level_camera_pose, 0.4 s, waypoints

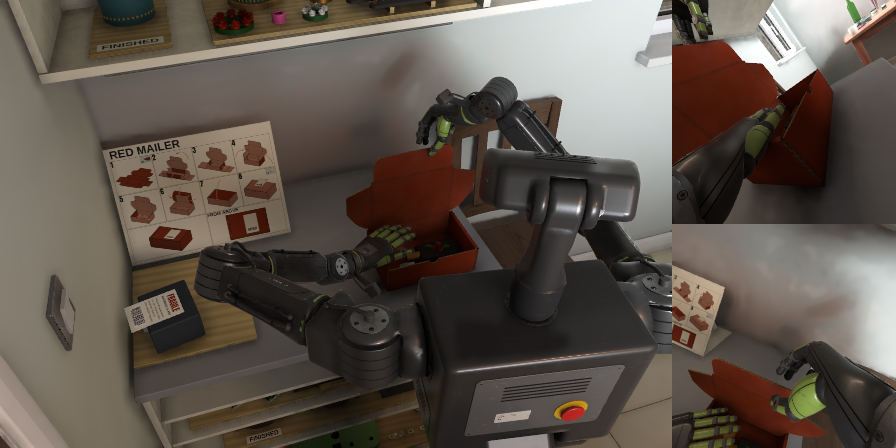R 186 717 1074, -35 94 -1, -28 -9 95, 30, tips 15 25 125, 24 69 126, 6 70 125, -10 40 66, -21 39 60. L 98 998 958, 33 88 33, -63 47 -62, 29, tips 56 -104 74, 27 -143 97, 4 -153 102, -17 -145 97, -40 -124 84. Base. Camera 1794, -2 66 75, 100 3 0
R547679519465594499472491595030t500500500i500500500m500500500r500500500l500500500 L524750489533588533437547438029t500500500i500500500m500500500r500500500l500500500 B500500500

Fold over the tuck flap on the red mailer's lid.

R545686519465594499472491595030 L524753489533588533437547438029t499500500l500500501
